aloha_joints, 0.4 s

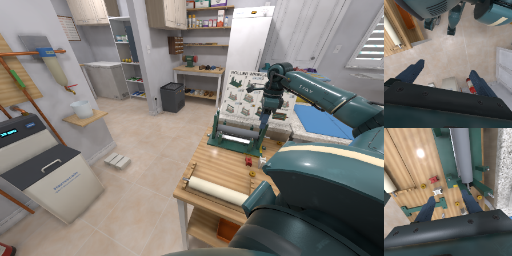R joints 92 102 -78 92 -91 104 -38, 284 -608 208, -1 -1 -100, 47 -88 1, 64. L joints 153 38 -101 113 -34 98 -106, 260 124 418, 0 0 -100, 0 100 0, 110. Torso joints 385. Base. Head -39 34. Camera 98 -55 511, 64 -51 -57, -62 -78 0
[2.675, 0.664, -1.766, 1.970, -0.586, 1.714, -1.849, 1.00, 1.605, 1.788, -1.357, 1.614, -1.580, 1.821, -0.669, 0.58, 0.385, 0.000, 0.000, 0.000, -0.674, 0.601]

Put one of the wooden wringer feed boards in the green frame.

[2.681, 0.662, -1.770, 1.967, -0.583, 1.714, -1.853, 1.00, 1.607, 2.107, -1.528, 1.887, -1.570, 1.650, -0.691, 0.58, 0.384, 0.000, 0.000, 0.000, -0.674, 0.601]
